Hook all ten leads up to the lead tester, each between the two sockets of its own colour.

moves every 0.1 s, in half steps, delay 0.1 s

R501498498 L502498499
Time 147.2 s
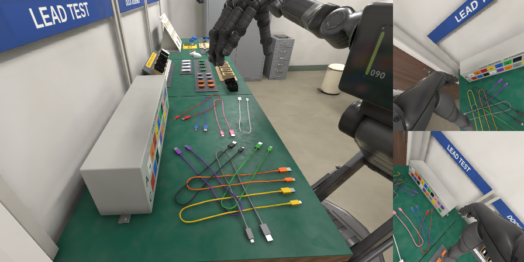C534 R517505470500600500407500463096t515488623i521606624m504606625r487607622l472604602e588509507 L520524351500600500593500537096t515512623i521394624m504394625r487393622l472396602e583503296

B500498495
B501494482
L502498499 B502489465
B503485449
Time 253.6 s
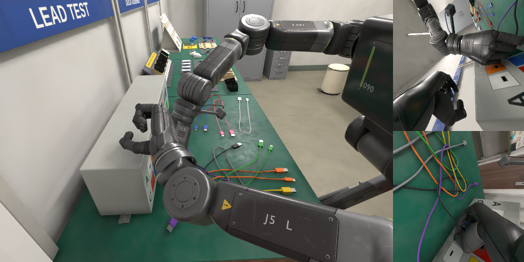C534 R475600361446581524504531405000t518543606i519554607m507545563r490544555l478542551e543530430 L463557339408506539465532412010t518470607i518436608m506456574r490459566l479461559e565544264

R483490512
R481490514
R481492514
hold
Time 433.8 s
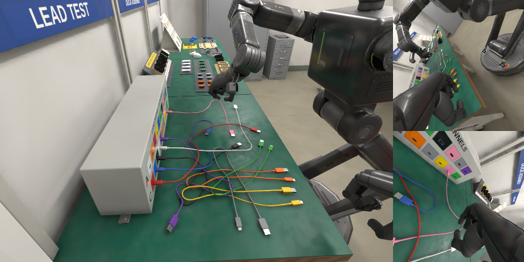C534 R524588432522591534416500554006t518532607i518562608m506543574r490540566l479539560e543514476 L573588306474597500505501400010t518471606i517435608m506457574r490459566l478461560e642496301

R539506499500540500500e494532487
R541506498500540500500e492542494
R542510500500540500500
R544510499500540500500
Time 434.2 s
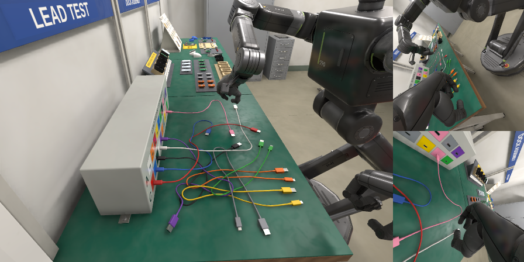C534 R532589431530592527434500575006t518532607i518562608m506543574r490540566l479539560e542519473 L573588306474597500505501400010t518471606i517435608m506457574r490459566l478461560e642496301

R544508499499540498500e499512490
R545508497499540498500
R539506499500536500500
R525504501
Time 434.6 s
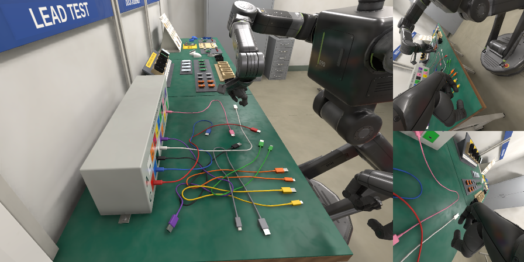C534 R541591430537591517457500590006t518532607i518562608m506543574r490540566l479539560e541522473 L573588306474597500505501400010t518471606i517435608m506457574r490459566l478461560e642496301

R509500502500508500500
hold
hold
hold
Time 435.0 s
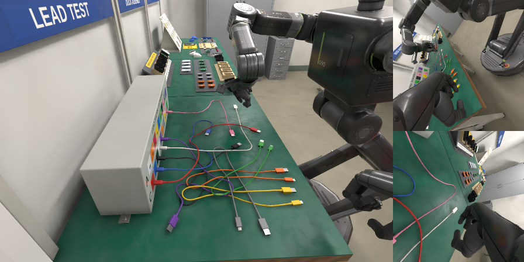C534 R544591430538592514466500594006t518532607i518562608m506543574r490540566l479539560e541523473 L573588306474597500505501400010t518471606i517435608m506457574r490459566l478461560e642496301

hold
hold
R501500502 L499498502
hold
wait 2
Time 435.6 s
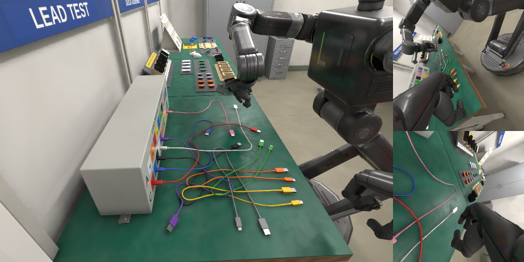C534 R544592430538592514466500594006t518532607i518562608m506543574r490540566l479539560e541523473 L573588306474597500504501400010t518471606i517435608m506457574r490459566l478461560e642496301

R517502501500516500500
R534506500500530500500e501498496
R542508500499536498500e502488499
R537506499500534500500e502488499
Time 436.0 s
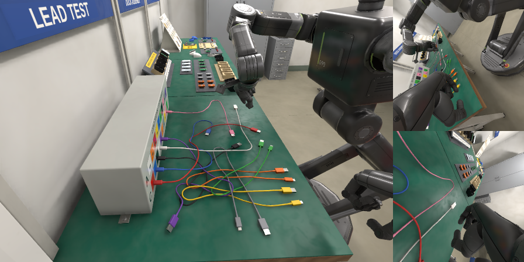C534 R548593429539591509478500598006t518532607i518562608m506543574r490540566l479539560e541524473 L573588306474597500504501400010t518471606i517435608m506457574r490459566l478461560e642496301

R529506500500526500500e501492498
R521504500500518500500e501492498
R511500501499510498500e501492498
hold
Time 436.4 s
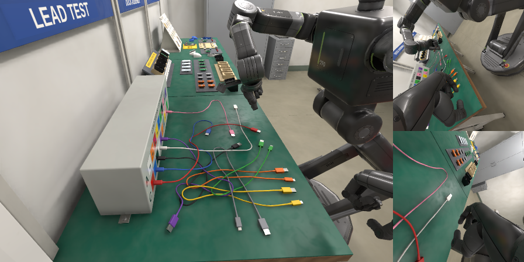C534 R553594429540592503494500600006t518532607i518562608m506543574r490540566l479539560e541521473 L573588306474597500505501400010t518471606i517435608m506457574r490459566l478461560e642496301

R501498502
hold
hold
B500502500
B500507500
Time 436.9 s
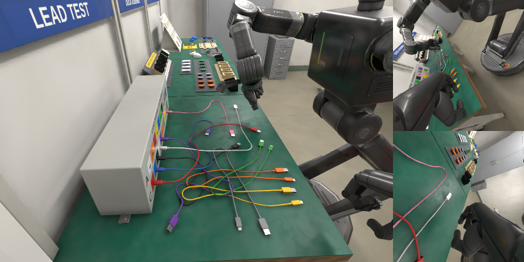C534 R553594429541591502496500600006t518532607i518562608m506543574r490540566l479539560e541521473 L573588306474597500505501400010t518471606i517435608m506457574r490459566l478461560e642496301

L501498502 B500515500
B500524500
B500532501
B500539501
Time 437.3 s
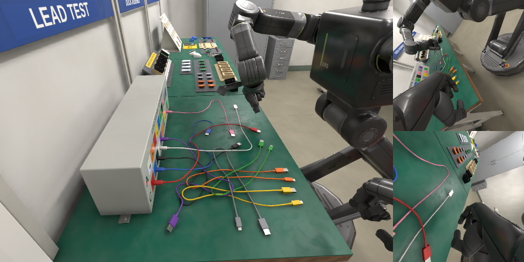C534 R554594422541591502496500600006t518532607i518562608m506543574r490540566l479539560e542521467 L573587299474597499505501400010t518471606i517435608m506457574r490459566l478461560e642496295

B501545501
B501550500
B501553500
B500556501
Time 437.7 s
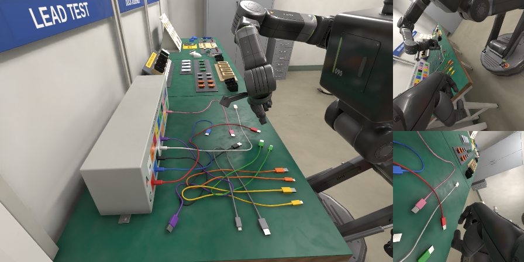C534 R554594401541591502496500600006t518532607i518562608m506543574r490540566l479539560e542521448 L574588279474597500505501400010t518471606i517435608m506457574r490459566l478461560e643496276

B500557501
B500559501
B501559501
B501557501
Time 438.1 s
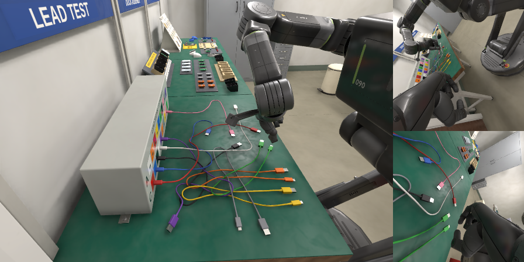C534 R555594376541591502495500600006t518532607i518562608m506543574r490540566l479539560e543521424 L576588254474597499505501400010t518471606i517435608m506457574r490459566l478461560e644496252

B500553501
B500548501
B500544500
B501538500
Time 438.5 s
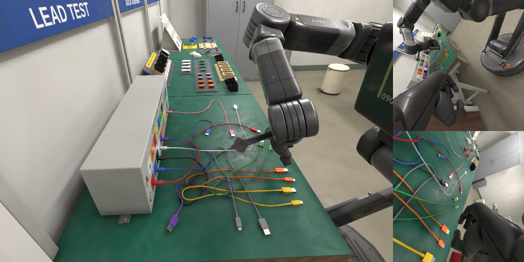C534 R556594353541591502495500600006t518532607i518562608m506543574r490540566l479539560e544521400 L577588231474597500505501400010t518471606i517435608m506457574r490459566l478461560e646495229

B500531500
B500524501
B500516500
B500508500
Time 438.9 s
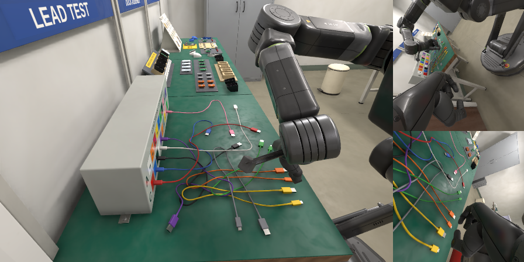C534 R557594340541591502495500600006t518532607i518562608m506543574r490540566l479539560e544521386 L578588218474597500505501400010t518471606i517435608m506457574r490459566l478461560e646495215

hold
hold
hold
hold
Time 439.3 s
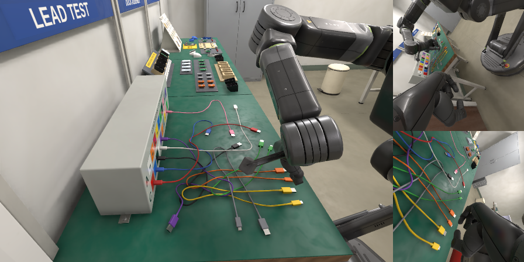C534 R557594340541591502495500600006t518532607i518562608m506543574r490540566l479539560e545521385 L578587218474597499505501400010t518471606i517435608m506457574r490459566l478461560e647495213

hold
hold
hold
hold
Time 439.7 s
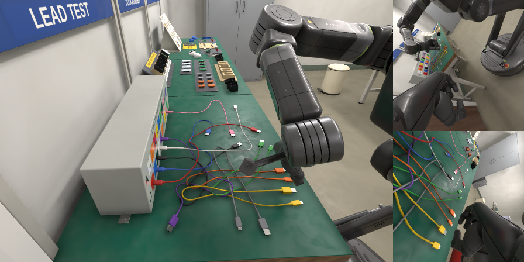C534 R557594339541591502495500600006t518532607i518562608m506543574r490540566l479539560e545521384 L578588217474597500505501400010t518471606i517435608m506457574r490459566l478461560e647496213

R502510520500506500500e500492508
R501522537500514500500e500486521
R500536542498516501500e498496528
R500544534498512501500
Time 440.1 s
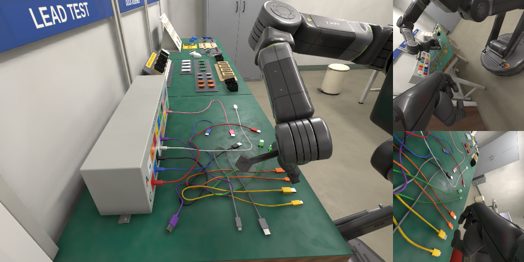C534 R557597344541591500501500600006t518532607i518562608m506543574r490540566l479539560e545520386 L578588217474597500505501400010t518471606i517435608m506457574r490459566l478461560e647496213

R500544521500506500500
R500534508
R501524502
R502518499
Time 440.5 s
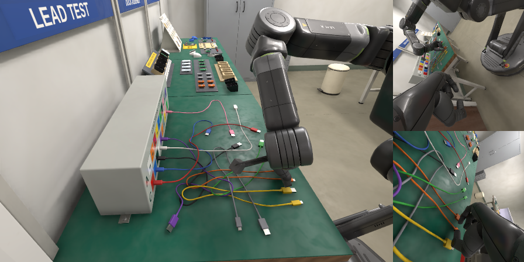C534 R557605347541591498505500600006t518532607i518562608m506543574r490540566l479539560e544523389 L578588217474597499505501400010t518471606i517435608m506457574r490459566l478461560e647496212

R502518501
R501516502
R501514502
hold
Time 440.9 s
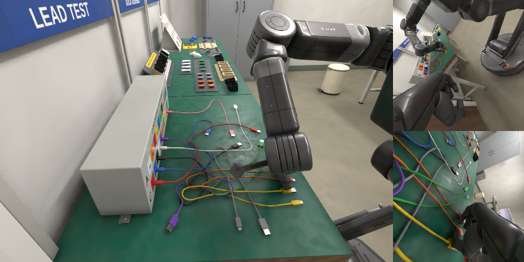C534 R557607347541591499505499600005t518532607i518561606m506543574r490540566l479539560e544525388 L578588217474597499505501400010t518471606i517435608m506457574r490459566l478461560e647496212

hold
R486508502i500501503
R474504504
R472508504
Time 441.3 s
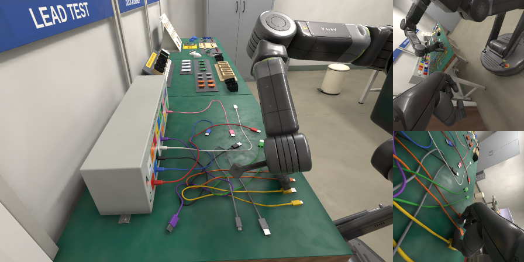C534 R556607347541591499505499600005t517532607i518561606m506543574r490540566l479539560e544525388 L578588217474597500505501400010t518471606i517435608m506457574r490459566l478461560e646496212

R483514505i499502503
R497516503i500500501
R502520501i500501501
R509520502
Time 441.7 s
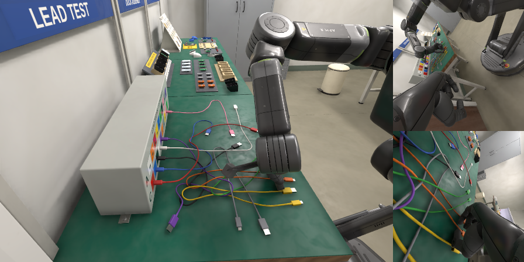C534 R553608347541591498505500600005t517533606i518561607m506543574r490540566l479539560e544526389 L578588217474597499505501400010t518471606i517435608m506457574r490459566l478461560e647496212

R515520500
R523518499
R527518500
R525518499i499502504
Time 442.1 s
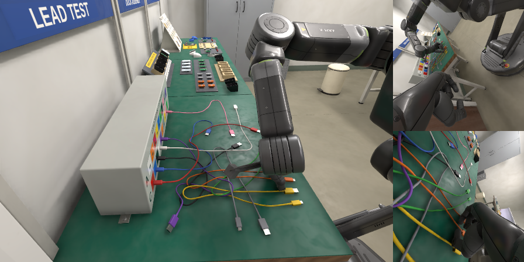C534 R554608347540592499505499600003t518533605i519560606m506543574r490540566l479539560e543526388 L577588217474597499505501400010t518471606i517435608m506457574r490459566l478461560e646496212

Rt500498503i498503505
R515518500t500497503i498504505
Ri498505506
Rt500496504
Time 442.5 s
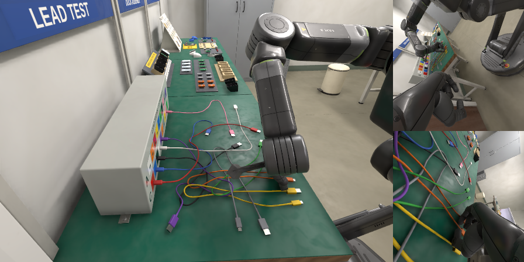C534 R555608347540592499504499600003t518534605i518560606m506543574r490540566l479539560e544526388 L578588217474597500505501400010t518471606i517435608m506457574r490459566l478461560e646496212

Ri498506506
Rt500495504
Rt500502502i500498503
R511520501t499503501i500497502
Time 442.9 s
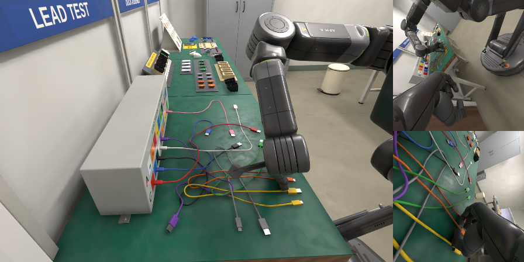C534 R556608347540592499505499600003t518534605i518560606m506543574r490540566l479539560e544526388 L578588217474597499505501400010t518471606i517435608m506457574r490459566l478461560e646496212

hold
Rt500502501i500497502
hold
R510518497t501501501
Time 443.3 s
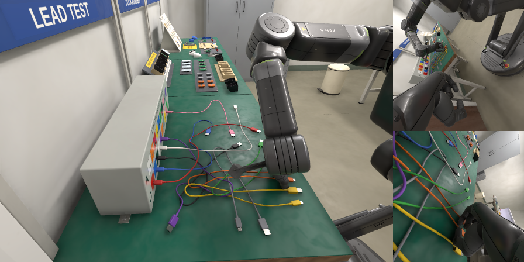C534 R556608348540592499505499600000t517537605i519558606m506543574r490540566l479539560e544526388 L578588217474597499505501400010t518471606i517435608m506457574r490459566l478461560e646496212

Rt501502501i500498502
hold
Ri500498502
Rt500501501i499502502
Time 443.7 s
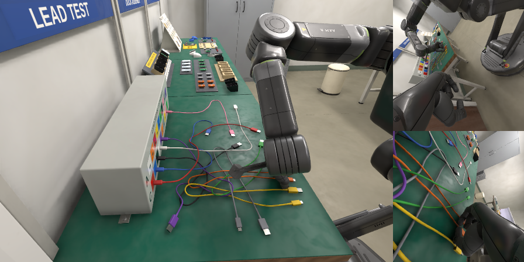C534 R556608347540592499505499600000t517539605i519557606m506543574r490540566l479539560e544526388 L578588217474597499505501400010t518471606i517435608m506457574r490459566l478461560e647496212

hold
Rt500502502
Ri499503503
hold
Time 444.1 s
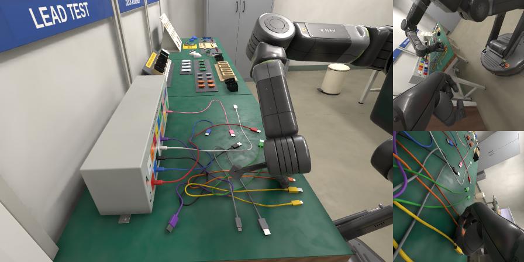C534 R556608347540592499505499600000t517541605i519559605m506543574r490540566l479539560e544526388 L578588217474597500505501400010t518471606i517435608m506457574r490459566l478461560e647496212

Rt501501502i499503503
Rt501501502
Rt501501502
Rt501501502i499503503
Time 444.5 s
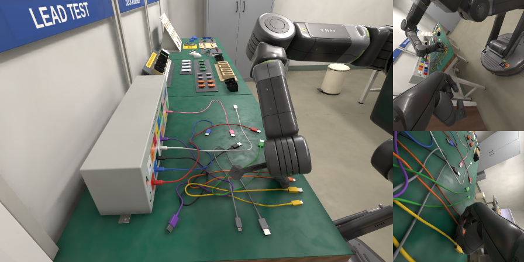C534 R556608347540592499504499600000t517542605i519560605m506543574r490540566l479539560e544526388 L578588217474597499505501400010t518471606i517435608m506457574r490459566l478461560e647496212

Rt501501502
hold
Rt501497501i499502502
Rt502500500i500499501m500500498r500500499l500500498
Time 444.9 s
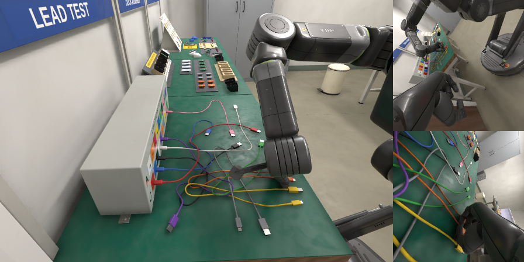C534 R556608347540592499504499600000t516544605i518560605m506543574r490540566l479539560e544526388 L578588217474597500505501400010t518471606i517435608m506457574r490459566l478461560e647496212

Rt502503498i501496500m500500497r500500497l500500497
Rt502505498m500500497l501500497
Ri500497501m500500497r500500497l501500497
R506516500t501503499m500500497r500500497
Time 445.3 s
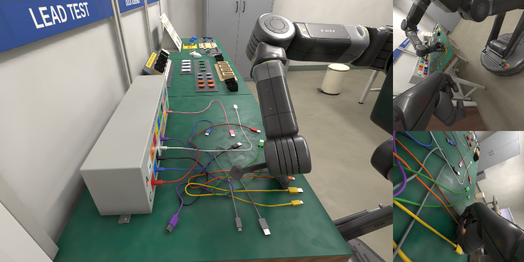C534 R557609347540592499504499600000t517544603i519558604m506543571r490540563l479539557e544526388 L578588217474597499505501400010t518471606i517435608m506457574r490459566l478461560e647496212

Rm500500497r500500497l500500498
R508516500m500500497r500500497l500500498
R511514501m500500497r500500497l500500498
Rm500500497l500501498
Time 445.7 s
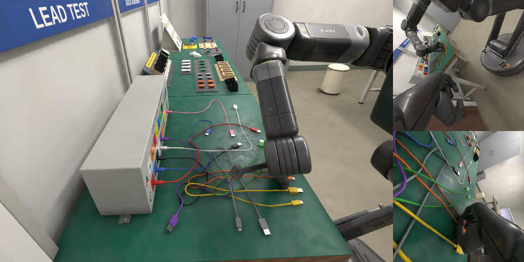C534 R557609347540592499504499600000t517544603i519558603m506543567r491540559l479539554e544526388 L578588217474597499505501400010t518471606i517435608m506457574r490459566l478461560e647496212

Rm500500497r500501498l500501498
R510514499
Rm500501498r499501499l500501499
Rr499501499
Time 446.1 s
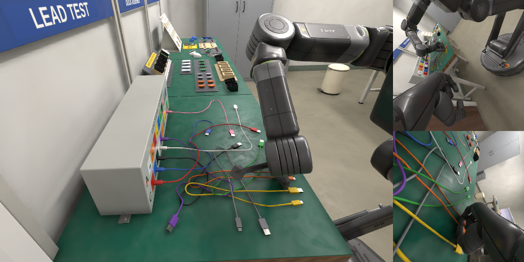C534 R557609347540592499504499600000t517544603i519558603m506543564r491541557l479540552e544526388 L578588217474597499505501400010t518471606i517435608m506457574r490459566l478461560e647496212

R508510500m500501499l500501499
R508504500r500502499
R506492500
R504480501i500497501
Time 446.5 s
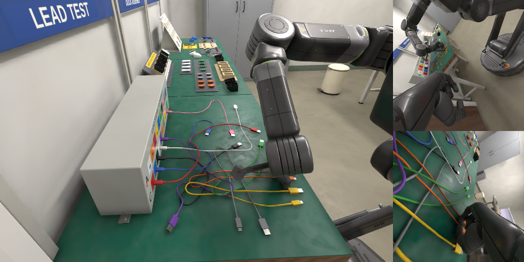C534 R557609347540591499504499600000t517544604i519558604m506545563r490542556l478541551e544526388 L578588217474597499505501400010t518471606i517435608m506457574r490459566l478461560e647496212

R502470501t502505498
R502464501t501504498
R502470501t501503499i500500501
Rt501502500m500500501l500500501
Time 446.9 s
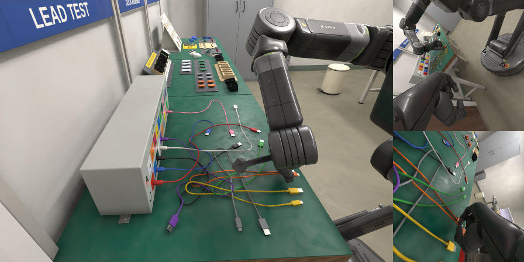C534 R558603347541591498504500600000t517543605i519557606m506545563r490543556l478541551e544523390 L578588217474597499505501400010t518471606i517435608m506457574r490459566l478461560e647496212

R501494502r500500501
Rt501502499i500499500m500500502
Rt501503499r500500501l501500501
Rr500500501
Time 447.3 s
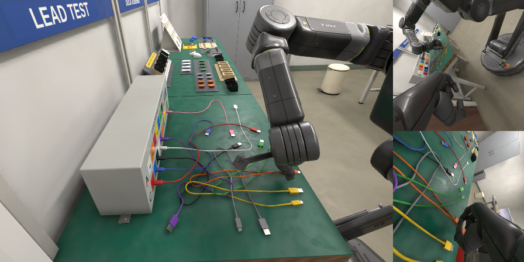C534 R558602347541591498504500600000t517544606i519558606m506545564r490543557l478541552e544522390 L578588217474597499505501400010t518471606i517435608m506457574r490459566l478461560e647496212

hold
Ri500498500
hold
hold
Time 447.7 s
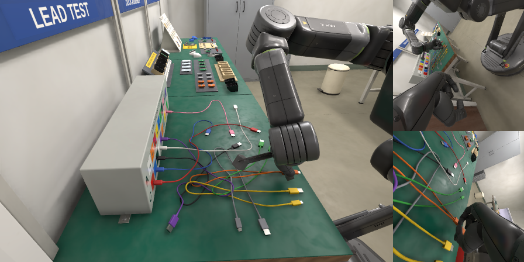C534 R558602347541591498505500600000t517544606i519558607m506545565r490543558l479541552e544522390 L578588217474597499505501400010t518471606i517435608m506457574r490459566l478461560e647496212

Rt501503498
R499498504500498500500t501506496i501495498m500500501r500499501l500499501
R495494510500488500500t502511493i502491495
R494490514500484500500t503515490i503487493m500500499r500500499l500500499
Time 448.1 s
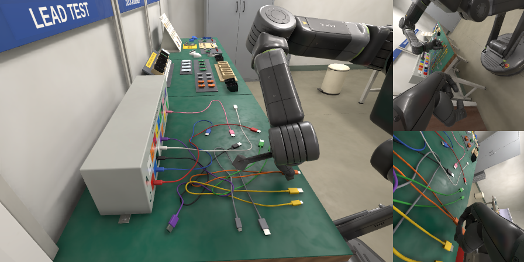C534 R558601347541591499503500600000t517544606i519557607m506545565r490542558l478541553e544522390 L578588217474597499505501400010t518471606i517435608m506457574r490459566l478461560e647496212

R497492509500488500500 Le513518494
R499496504m500500498 Le522530491
Rr499501499e500494494 Le524536491
Rt503515489l500501499 Le522534491
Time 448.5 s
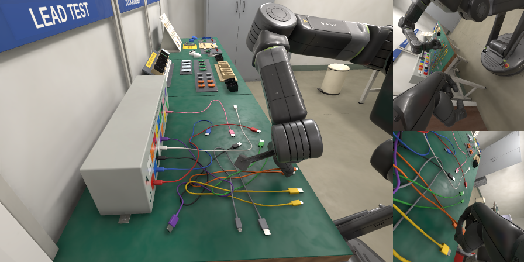C534 R557600349541591502496500600000t517544607i518557607m506545564r490542557l478541552e544521390 L578588217474597499505501400010t518471606i517435608m506457574r490459566l478461560e649498212

R499498504500498500500i503487492r500501499 L500498506e520532492
R495492512500486500500m500501499 L489496526501502504500e513522494
R488486522500472500500 L478492551503504510500e507514496
R483480528498464501500 L464488576505504515500
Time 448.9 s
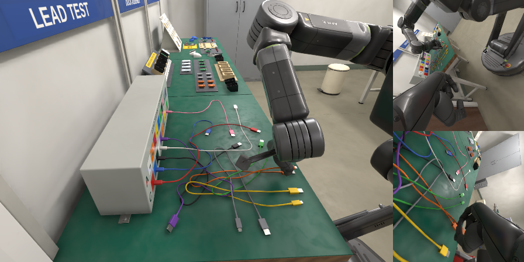C534 R556600350541591504490500600000t517544606i519557607m506545563r490543556l478542551e544519390 L576587220472596500505502400010t518471606i517435608m506457574r490459566l478461560e653504210

R484478530500462500500 L456486591504504520500
R485478527500462500500 L452486602504506522500
R485480527500460500500 L450486605507506523500
R483480528500462500500 L448486605507506523500
